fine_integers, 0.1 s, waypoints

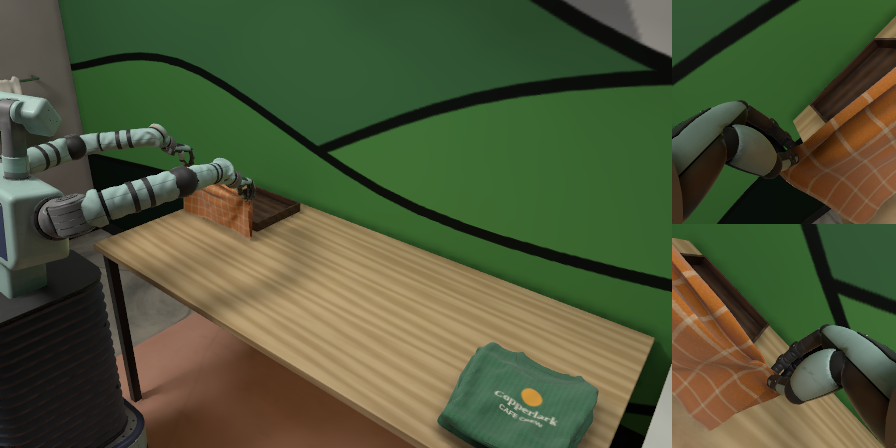R 744 -182 174, 21 1 -98, 98 2 21, 0, tips 14 34 103, 18 47 105, 4 45 104. L 740 160 219, 21 1 -98, -98 -2 -21, 0, tips 12 -35 103, 17 -46 105, 3 -47 104. Base. Camera -495 -1585 1020, 70 55 -45, 63 -78 3
74429,-18152,17431,20933,21341,2253,0,1444,3423,10261,1793,4650,10458,417,4512,10366,74005,16030,21896,-21289,20853,-2126,0,1219,-3544,10285,1733,-4614,10490,318,-4668,10429,0,0,0

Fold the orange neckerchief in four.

73566,-18137,17087,20939,21471,2075,0,1470,4826,9646,1688,3485,9957,421,4188,10201,73107,16060,21860,-21410,20951,-2043,0,1448,-5062,9611,1667,-3401,9960,357,-4169,10189,2,42,0
